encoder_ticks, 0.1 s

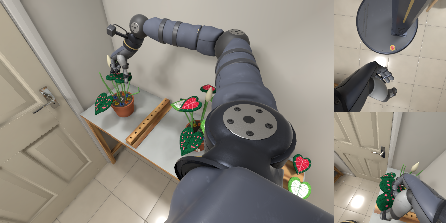R joints 80 72 -80 83 101 -60 22, 569 -407 1226, -16 43 -89, 97 -8 -21, 59, tips 13 -1 124, 20 35 72, 4 111 126, -13 110 121, -19 34 62. L joints -7 9 -94 11 36 -13 15, -96 308 594, -61 52 -59, -40 44 80, 21, tips 15 -29 124, 21 -64 125, 4 -65 125, -12 -65 122, -28 -67 109. Torso joints 927. Base. Head -56 49. Camera 94 -65 1636, 37 -55 -75, -83 -56 0
2963,2872,1143,2996,3195,1360,2304,59,13,-1,124,20,35,72,4,111,126,-13,110,121,-19,34,62,1973,2150,973,2178,2463,1899,2221,21,15,-29,124,21,-64,125,4,-65,125,-12,-65,122,-28,-67,109,927,0,0,2048,1411,2601

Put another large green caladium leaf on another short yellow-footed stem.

2965,2869,1101,2944,3139,1429,2423,44,12,5,125,20,35,72,3,107,126,-13,107,122,-19,35,62,1973,2149,974,2175,2467,1900,2216,21,15,-29,125,21,-64,125,4,-65,126,-12,-65,122,-28,-67,109,927,0,0,2048,1411,2601
